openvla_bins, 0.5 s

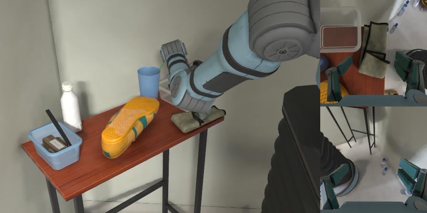R 725 109 1059, -71 37 60, 45 -42 79, 120. L 103 0 1163, 28 65 71, 67 39 -63, 106. Camera 660, 0 -86 -51

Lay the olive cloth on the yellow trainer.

128 128 128 128 128 128 255 128 143 139 128 128 128 225
